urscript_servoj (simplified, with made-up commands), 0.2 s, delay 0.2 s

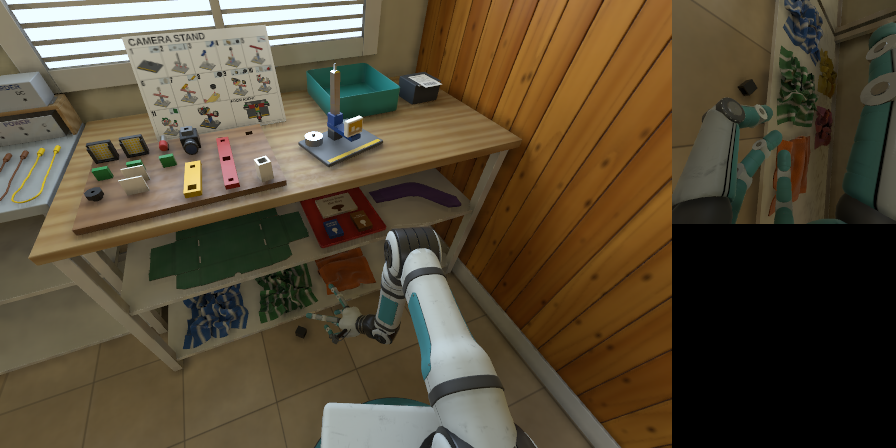R joints -8 82 100 -50 -56 69, 543 227 252, 42 70 -58, 91 -33 26, 108, tips 0 -35 147, 112 -36 129, 68 95 130, -20 28 146, -10 -3 147. Torso joints 326. Base. Camera 23 190 1275, 70 3 -71, 4 -100 0
servoj([-0.1332, 1.4312, 1.7437, -0.8807, -0.9764, 1.2109])
rq_move(81)
set_thumb([0.000, -0.035, 0.147])
set_index([0.112, -0.036, 0.129])
set_middle([0.068, 0.095, 0.130])
set_ring([-0.020, 0.028, 0.146])
set_little([-0.010, -0.003, 0.147])
set_torso([0.326])
set_base([0.000, 0.000, 0.0000])

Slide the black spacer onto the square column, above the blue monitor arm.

servoj([-0.1323, 1.4153, 1.7607, -0.8801, -0.9774, 1.2096])
set_thumb([0.000, -0.034, 0.147])
set_middle([0.069, 0.094, 0.130])
set_ring([-0.021, 0.028, 0.147])
set_torso([0.279])
